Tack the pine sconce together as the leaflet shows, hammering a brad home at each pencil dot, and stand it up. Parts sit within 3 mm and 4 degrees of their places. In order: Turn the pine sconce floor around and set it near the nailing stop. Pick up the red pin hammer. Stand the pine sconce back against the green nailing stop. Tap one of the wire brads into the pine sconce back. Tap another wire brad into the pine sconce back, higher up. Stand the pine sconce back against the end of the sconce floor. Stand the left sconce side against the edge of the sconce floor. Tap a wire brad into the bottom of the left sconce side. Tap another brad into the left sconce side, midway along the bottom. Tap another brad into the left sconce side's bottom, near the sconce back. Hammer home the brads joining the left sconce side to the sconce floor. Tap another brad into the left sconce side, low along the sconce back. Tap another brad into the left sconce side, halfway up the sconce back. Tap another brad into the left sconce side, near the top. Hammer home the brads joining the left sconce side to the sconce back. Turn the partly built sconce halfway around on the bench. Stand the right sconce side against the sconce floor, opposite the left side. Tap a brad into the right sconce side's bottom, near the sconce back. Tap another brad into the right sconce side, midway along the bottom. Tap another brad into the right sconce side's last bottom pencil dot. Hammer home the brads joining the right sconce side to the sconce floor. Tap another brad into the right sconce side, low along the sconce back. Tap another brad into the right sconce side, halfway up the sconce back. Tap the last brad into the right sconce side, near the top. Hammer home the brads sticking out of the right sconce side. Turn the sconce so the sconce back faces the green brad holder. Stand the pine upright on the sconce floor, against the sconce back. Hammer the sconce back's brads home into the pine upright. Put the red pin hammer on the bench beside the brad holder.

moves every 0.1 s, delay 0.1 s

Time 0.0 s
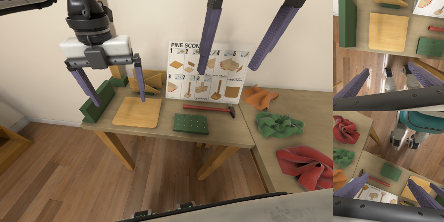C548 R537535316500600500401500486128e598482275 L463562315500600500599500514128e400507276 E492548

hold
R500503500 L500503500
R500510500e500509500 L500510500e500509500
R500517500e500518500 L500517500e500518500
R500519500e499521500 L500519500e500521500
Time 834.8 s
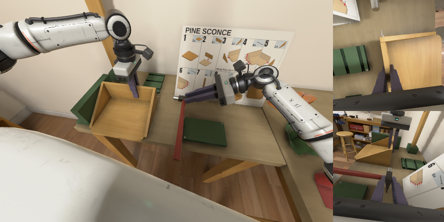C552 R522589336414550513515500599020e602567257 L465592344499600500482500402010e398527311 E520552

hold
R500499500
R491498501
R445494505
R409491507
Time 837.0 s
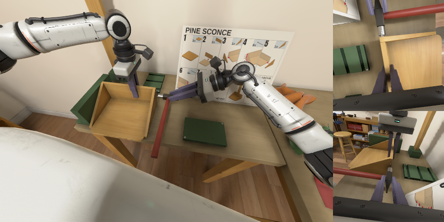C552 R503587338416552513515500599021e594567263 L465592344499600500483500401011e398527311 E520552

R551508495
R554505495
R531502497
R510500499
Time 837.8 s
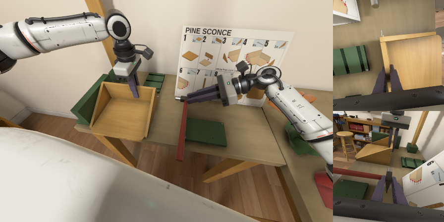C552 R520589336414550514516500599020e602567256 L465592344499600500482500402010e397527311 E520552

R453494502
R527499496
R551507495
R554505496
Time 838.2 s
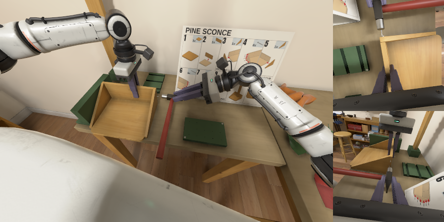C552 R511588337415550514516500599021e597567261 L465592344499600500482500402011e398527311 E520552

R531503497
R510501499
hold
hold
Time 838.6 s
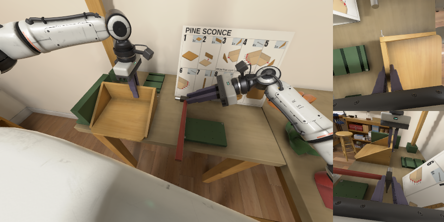C552 R522589336414550514516500599020e603567256 L465592344499600500482500402010e398527311 E520552

R446494505
R405490509
R453494502
R500500500499500500500 L500500500500500500500
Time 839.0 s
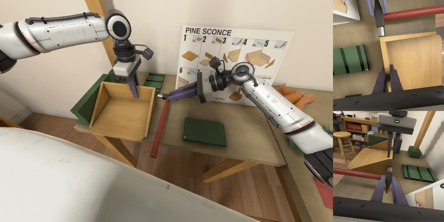C552 R503587338415551514516500599021e594567263 L465592344500600500482500402011e398527310 E520552

hold
hold
hold
hold
R505499499
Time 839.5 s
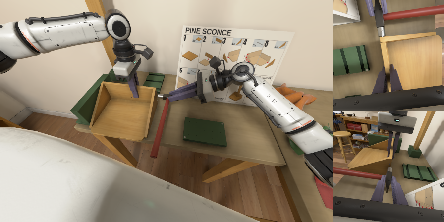C552 R503588338415551513516501599020e594567263 L465592344499600500482500402010e398527310 E520552

R536501496500500502500
R565504493500499503500 L499501500501501500500
R550503494500499502500
hold
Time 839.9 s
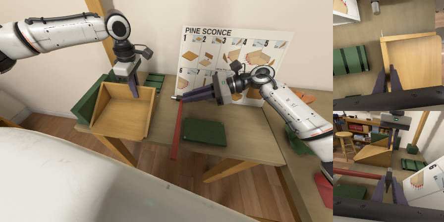C552 R520589336414549513515500599020e600567258 L465592344499600500482500402010e397527310 E520552

R499499500
R500499500
hold
hold
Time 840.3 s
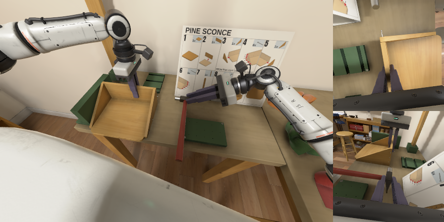C552 R522589336414550513515500599020e602567256 L465592344500600500482500402010e397527310 E520552

R445494505
R405489508499501501500
R454494502
R527500496
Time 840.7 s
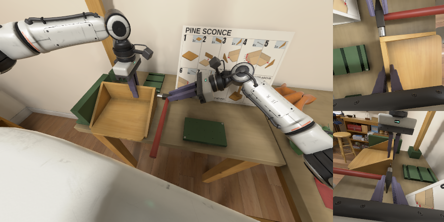C552 R502587338415551514516500599021e594567263 L464592344499600500483500401011e397527310 E520552

R551507495
R554505496
R531503497499500500500
R509501499
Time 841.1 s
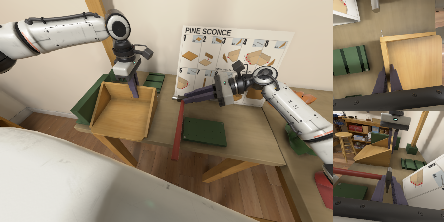C552 R521589336414549514516500599020e601568257 L465592344499600500482500402010e397527310 E520552

hold
R500499500
R491498501
R445494505
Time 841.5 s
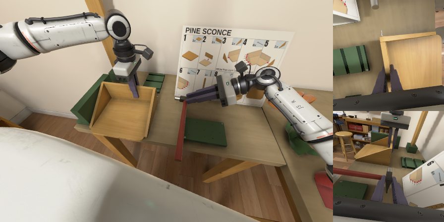C552 R521589336414549514516500599020e603568256 L465592344499600500482500402010e398527310 E520552

R410490507
R458494502
R527500496
R551507496
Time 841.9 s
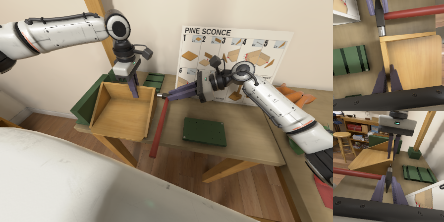C552 R503587337415550514516500599021e594566263 L465592344499600500482500402011e398527310 E520552

R554505496
R531503497
R510501499
hold
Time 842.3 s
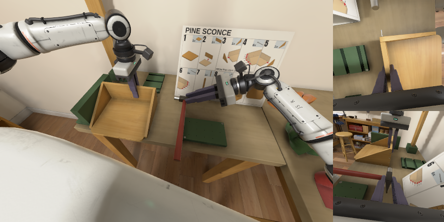C552 R521589336414549514516500599020e602568256 L465592344499600500482500402010e398527310 E520552

hold
R447494504
R406490507499499500500
R454494502
R527500497
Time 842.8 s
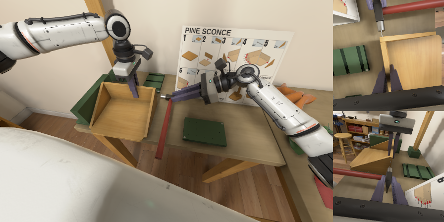C552 R501588337415551513515500599021e594567263 L464592344499600500482500402011e398527310 E520552

R550508495
R553505496
R531502497
R510500499
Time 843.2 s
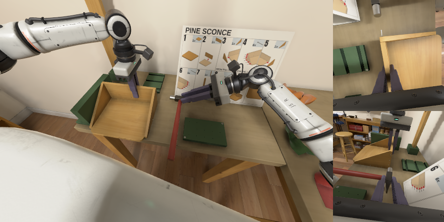C552 R518589336414549513515500599021e601568257 L465592344499600500482500402010e398527311 E520552

hold
hold
R446494505
R406490508
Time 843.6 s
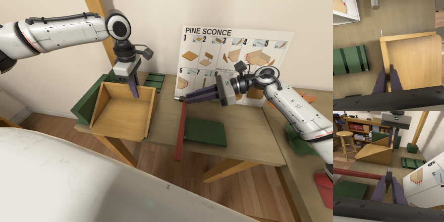C552 R521589336414550513515500599020e602567256 L465592344499600500482500402010e398527311 E520552

R454494502
R527500497
R550507495
R553505496
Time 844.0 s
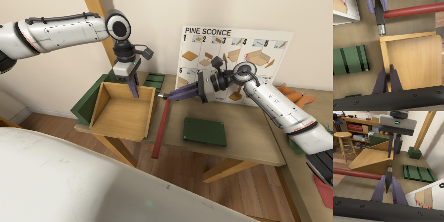C552 R506588337415550513515500599021e596567262 L465592344499600500482500402011e398527311 E520552

R531502497
R510500499
hold
hold
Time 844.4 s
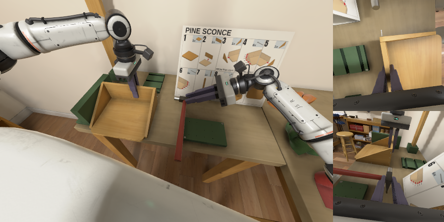C552 R521589336414550513515500599020e602567256 L465592344499600500482500402010e398527311 E520552

R447494505
R407490508
R454494502
R527500496
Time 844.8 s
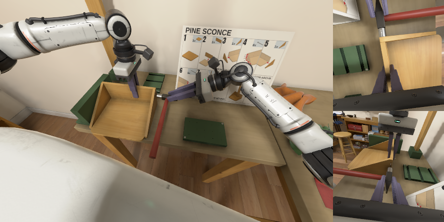C552 R501587338416552513515500599021e593567264 L464592344499600500483500401011e398527311 E520552

R550507495
R553505496
R531503497
hold
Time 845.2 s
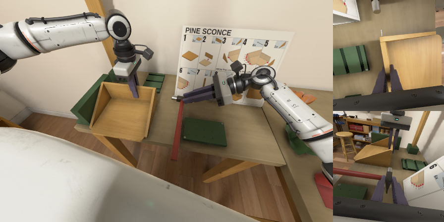C552 R520589336414549513515500599020e601568257 L465592344499600500482500402010e398527311 E520552

R500499500
hold
R497499501
R479497502499500498500
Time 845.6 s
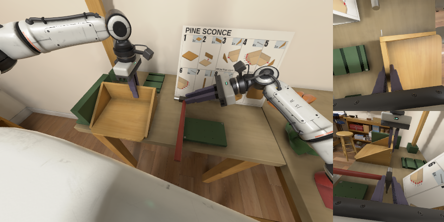C552 R520589336414550513515500599020e602567256 L465592344499600500482500402010e398527311 E520552

R460495503498500495500
R457496503498500494500
R466497503499499496500
R477497503
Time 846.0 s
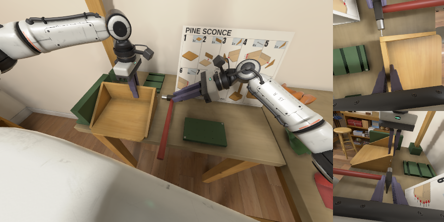C552 R505588337418556512515500599020e596565263 L465592344499600500482500402010e398527311 E520552

R484498502499500501500
R486498501499500503500
R481498501500500504500
R476498501501500505500
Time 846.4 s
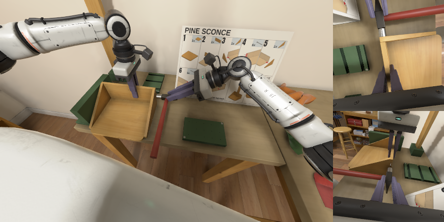C552 R501587338418557511514501599020e592563266 L464592344499600500483500402010e397527311 E520552

R471497500501500506500
R470497500 L501501500
hold
hold
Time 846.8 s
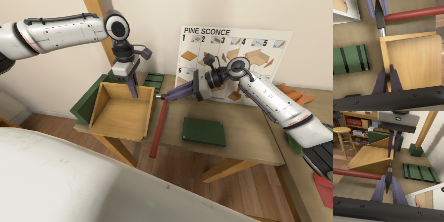C552 R500588338418556512515500599020e591564266 L463592344499600500483500401010e396527310 E520552

hold
hold
hold
hold
R471497500 L501501499
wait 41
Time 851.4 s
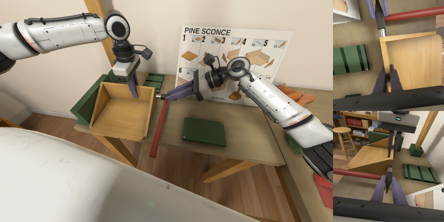C552 R500588338418556512515500599020e591564266 L463592344499600500483500401010e396527310 E520552

R473497499500500505500
R481497499500500503500
R490498499500500502500
R502500498
R513501497500499504500
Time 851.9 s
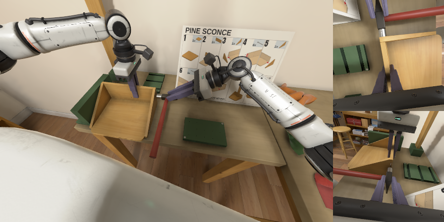C552 R501587338418557512515500599020e593563266 L465592344499600500482500402010e397527311 E520552

R526502497500500506500
R532502497500500507500 L500501501
R521501497500500504500
hold
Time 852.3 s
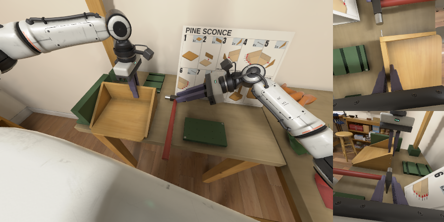C552 R512588337414550513515500599020e598567260 L465592344499600500482500402010e398527311 E520552

hold
R499500501 L499501500
hold
hold
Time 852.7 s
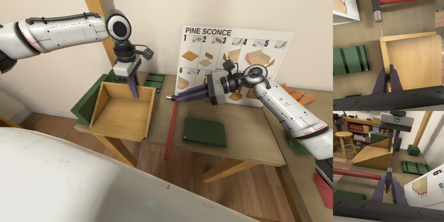C552 R512588337414550513515500599020e599568259 L465592344499600500482500402010e398527311 E520552

R509493499499499501500 L500501501
R520487498499498501500
R527484497
R527484496499499500500
